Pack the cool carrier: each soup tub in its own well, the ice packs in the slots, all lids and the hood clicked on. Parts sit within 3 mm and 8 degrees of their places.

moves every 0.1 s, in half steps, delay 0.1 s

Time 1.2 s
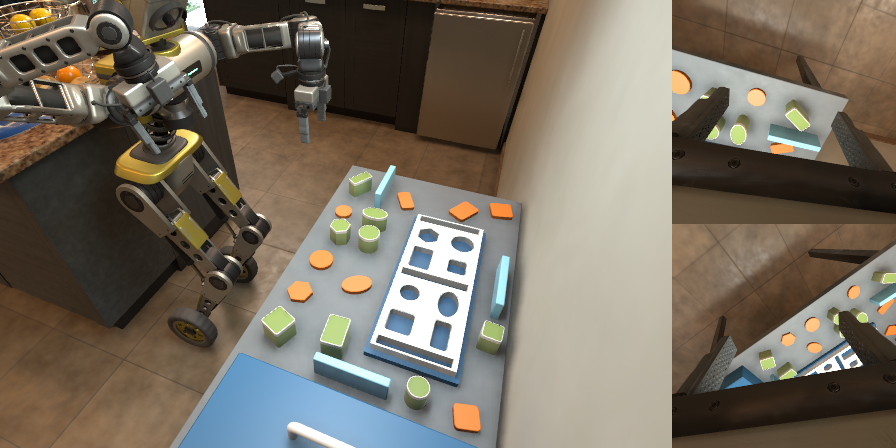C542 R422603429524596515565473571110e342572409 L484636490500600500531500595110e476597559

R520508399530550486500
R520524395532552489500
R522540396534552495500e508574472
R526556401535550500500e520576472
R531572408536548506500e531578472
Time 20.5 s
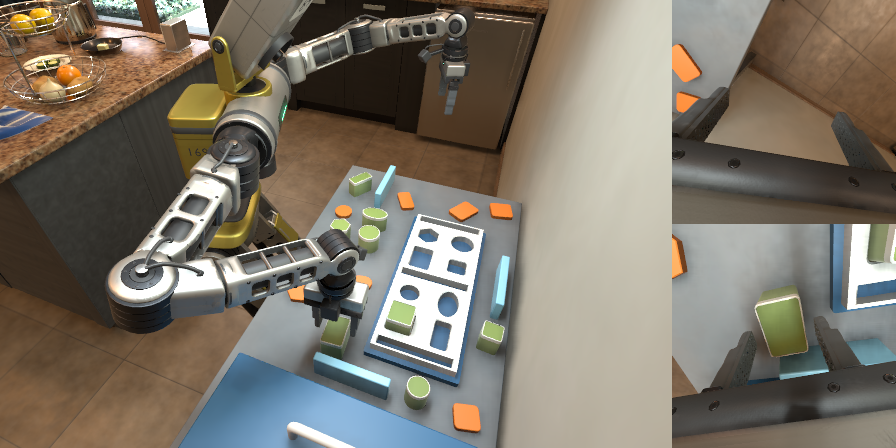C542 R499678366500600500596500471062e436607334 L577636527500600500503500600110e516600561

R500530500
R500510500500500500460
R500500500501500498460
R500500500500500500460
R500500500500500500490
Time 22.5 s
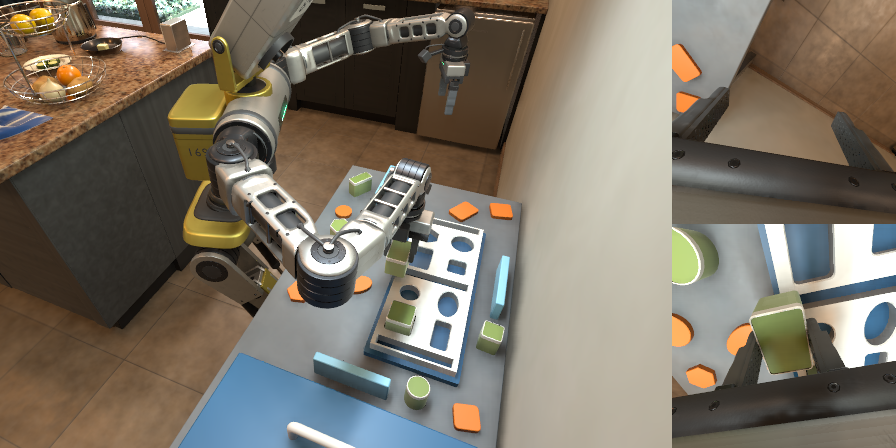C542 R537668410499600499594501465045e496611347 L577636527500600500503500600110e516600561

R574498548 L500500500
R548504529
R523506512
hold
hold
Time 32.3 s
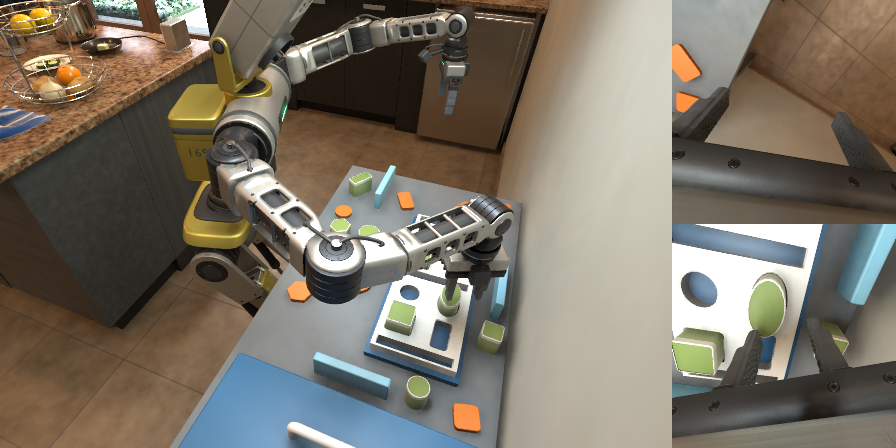C542 R565669379500600500599500511051e499612350 L577636527500600500503500600110e516600561

R525500466500420500500
R525500466500420500500
R524502468500424500500
R522506471500430500500
R518510478498446499500
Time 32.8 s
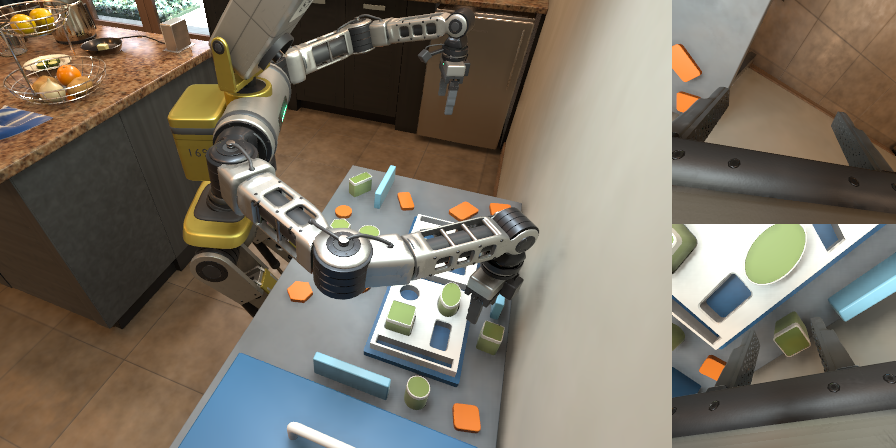C542 R572669371500600500567500574056e502612352 L577636527500600500503500600110e516600561

R511512486498464499500
R504508493500482500500
R501504498
hold
hold
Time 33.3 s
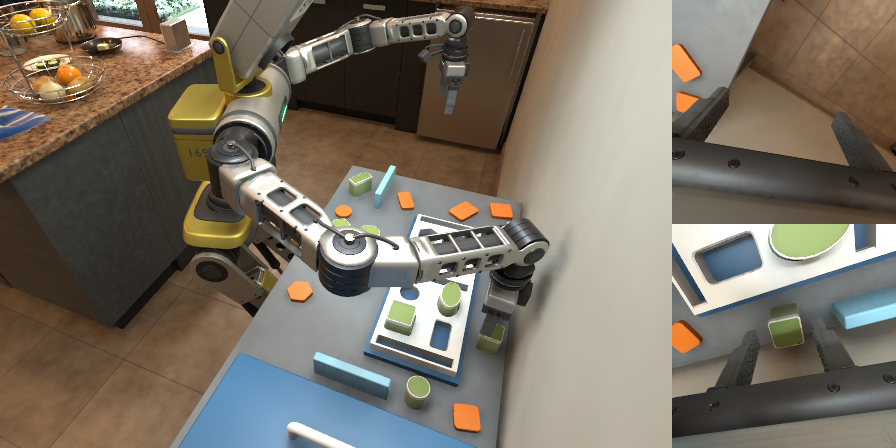C542 R575671367500600500543500590056e504613354 L577636527500600500503500600110e516600561

R505524496
R510550495
R508560495
R503552499
R500530500498500499500e501504503
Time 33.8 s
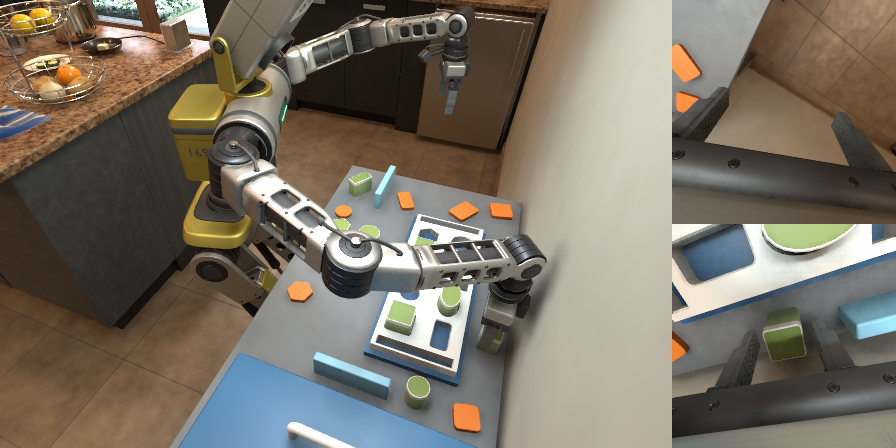C542 R576681366500600500543500590056e505616356 L577636527500600500503500600110e516600561

R500512500498500499460
R502500501500500500460
R500500500500500500460
R500500500500500500490
R500500500500500500490
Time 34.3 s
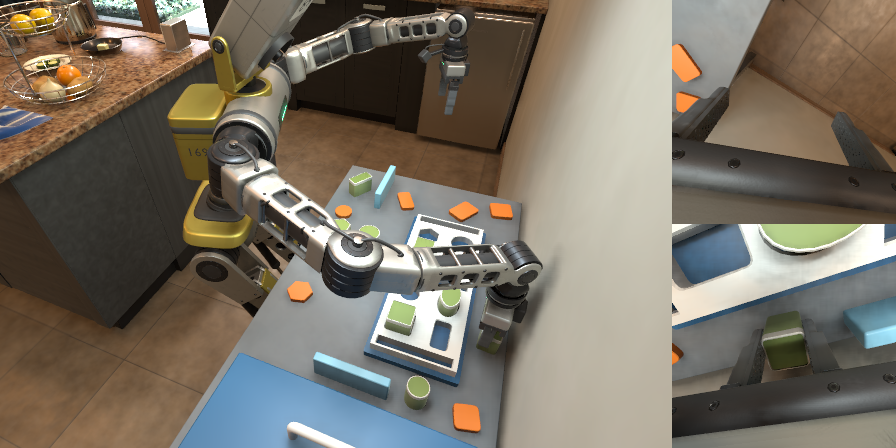C542 R576683367500600500543500590039e506617356 L577636527500600500503500600110e516600561

R500500500500500500490
R499496502
R500478504
R503456511
R507430530
R510414553500498500500
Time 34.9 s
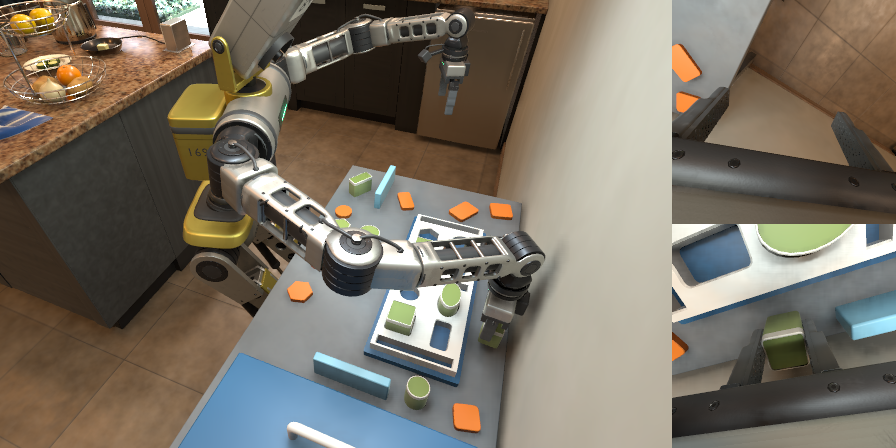C542 R576677368500600500543500590039e505615356 L577636527500600500503500600110e516600561

R508426582500496500500
R504452604500494500500
R494482616500494500500
R481500618502494501500
R468510609502496501500
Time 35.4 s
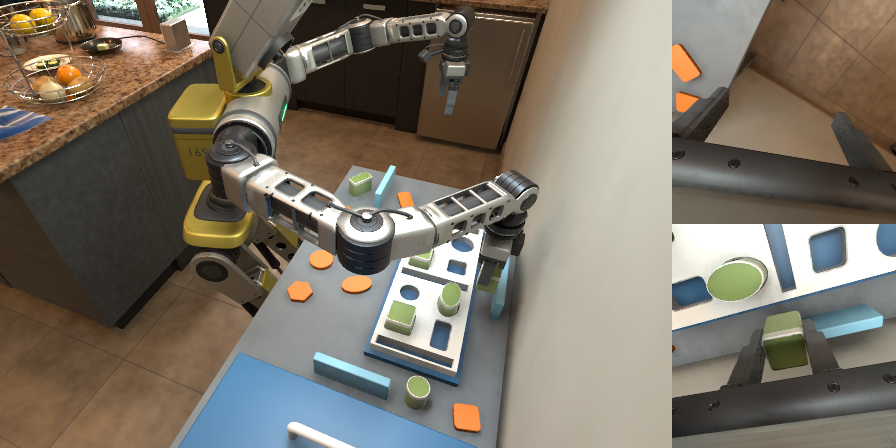C542 R576664393501600499539500592039e511610361 L577636527500600500503500600110e516600561

R462514596500496500500
R469518570500496500500
R479518541
R489510517
R497504505
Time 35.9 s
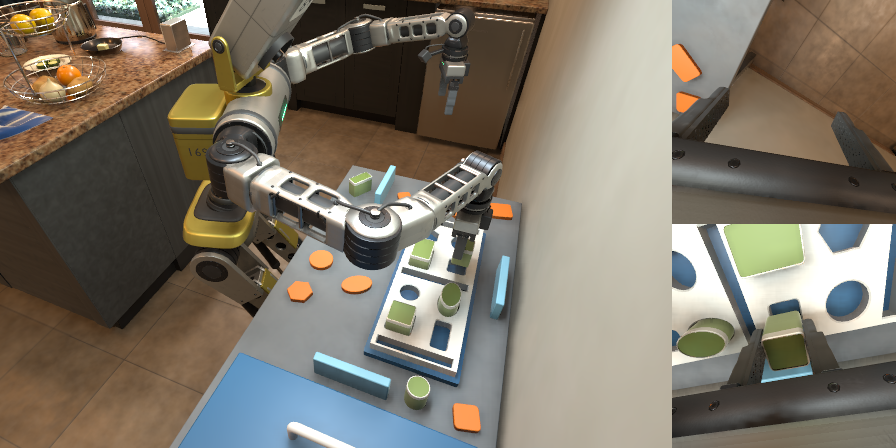C542 R569668412500600500537500593039e514612366 L577636527500600500503500600110e516600561

R500500500
hold
R500502500
R500518500
R500534500
R500536500
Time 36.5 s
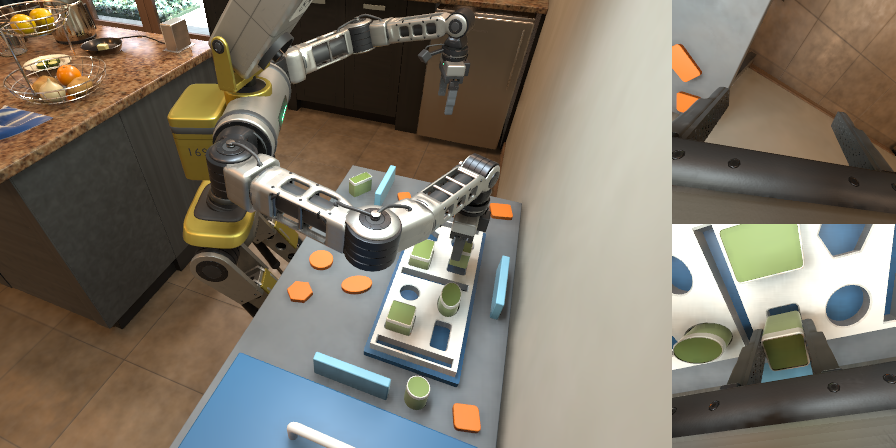C542 R568671413500600500537500593039e514613366 L577636527500600500503500600110e516600561

R500528500
R500524500
R500522500
R500520500
R500516500
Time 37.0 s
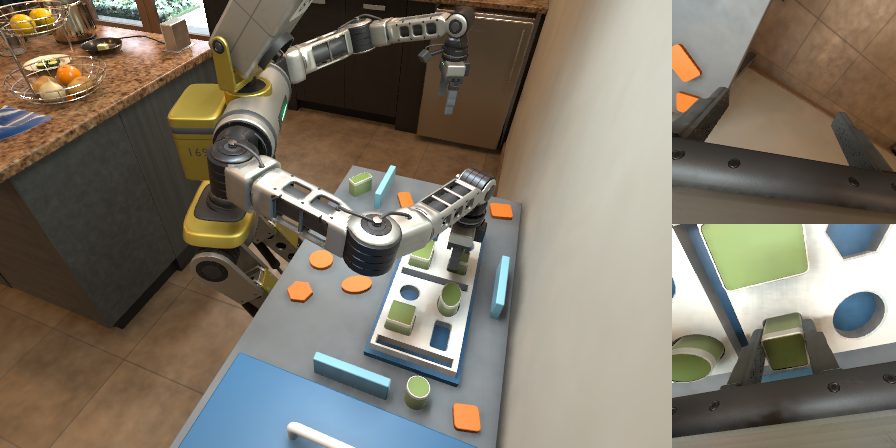C542 R569678413500600500537500593039e514616366 L577636527500600500503500600110e516600561

hold
R500502500
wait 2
R500500500500500500510
R500500500500500500508
R500496500
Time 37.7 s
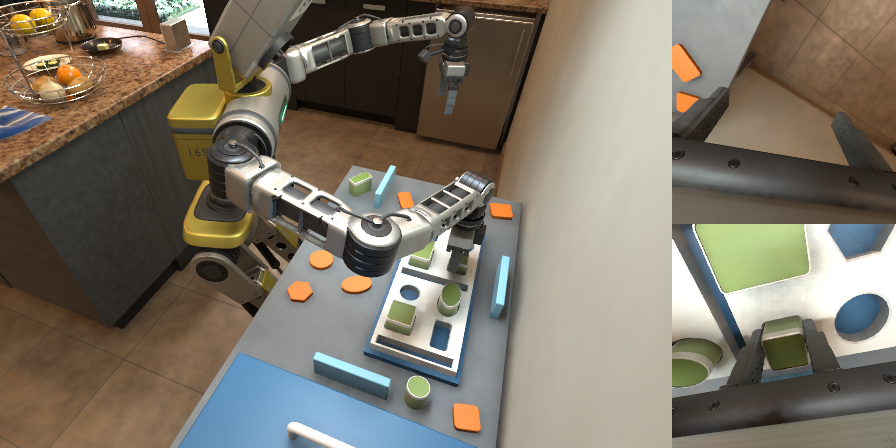C542 R569680413500600500537500593049e514617366 L577636527500600500503500600110e516600561

R500490500
R498472499
R491458504
R461454521500498500500
R426462539e488478481
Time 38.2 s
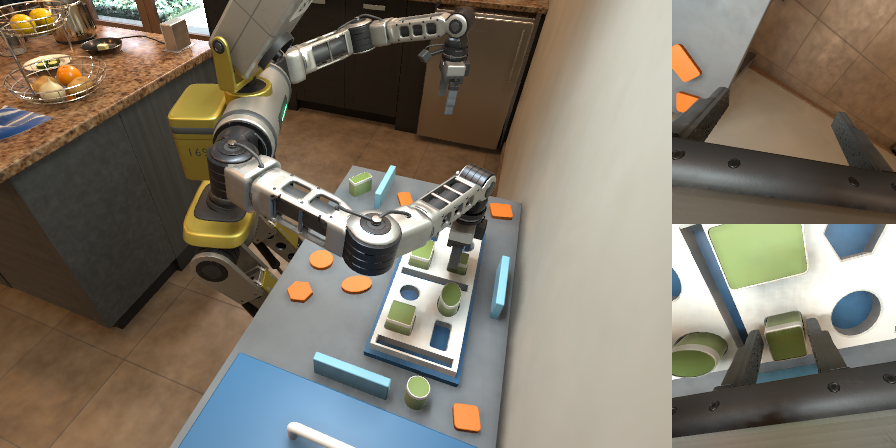C542 R568674413500600500537500593047e513615365 L577636527500600500503500600110e516600561

R403478550500496500500e485486479
R391492555502496501523e487492483
R387500557501496503500e494502491
R386502559e502504501
R392500558499498502500
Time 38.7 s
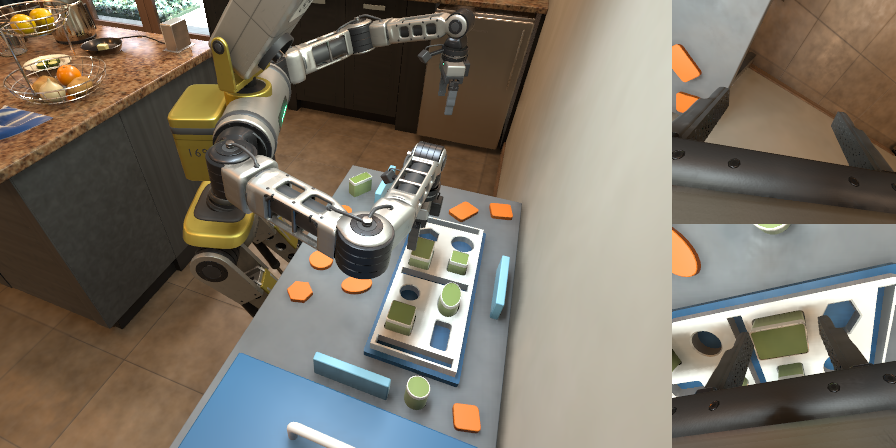C542 R543669425501600500534500594070e510612361 L577636527500600500503500600110e516600561

R397504552
R425510538502498501500
R455516524502498501500
R478512512
hold
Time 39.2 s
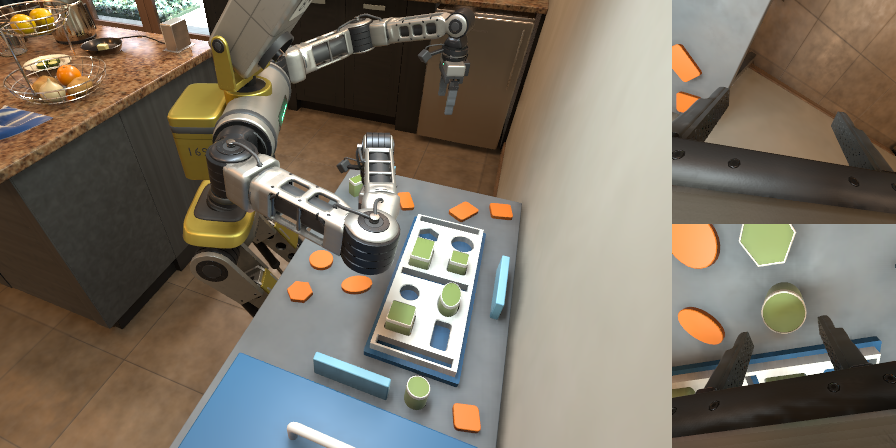C542 R521671436501600500532500595070e513614365 L577636527500600500503500600110e516599561

hold
hold
R500526500
R502552501
R500560500
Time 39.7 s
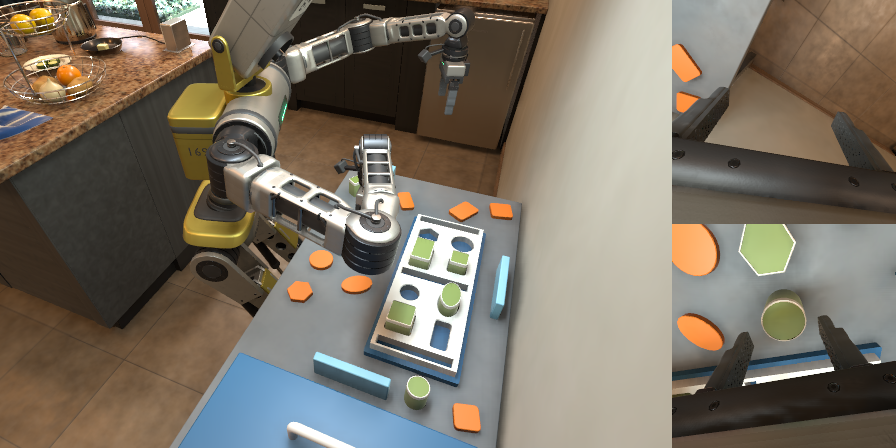C542 R520673437500600500532500595070e513615365 L577636527500600500503500600110e516599561

R500552500500498500500
R500532500
R500510500500500500460
R500500500500500500460
R500500500500500500460
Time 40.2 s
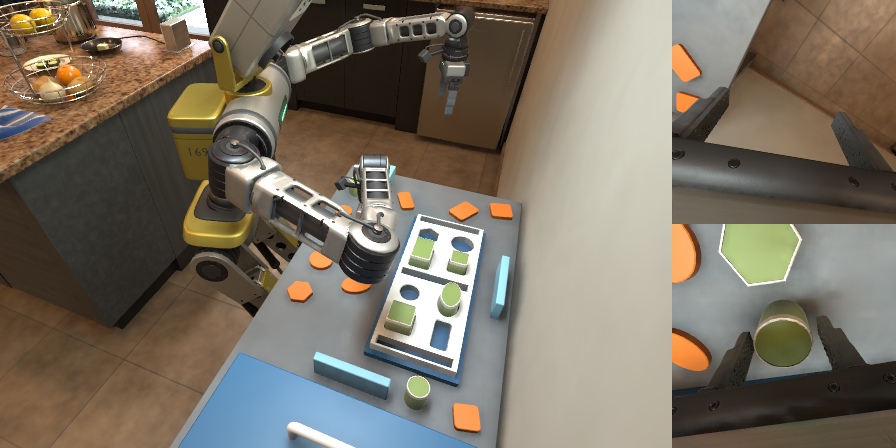C542 R520684437500600500531500595053e513621366 L577636527500600500503500600110e516599561

R500500500500500500490
R500498500500500500490
R500498500500500500490
R503496499
R509478501
R524458503
R560448509500502500500
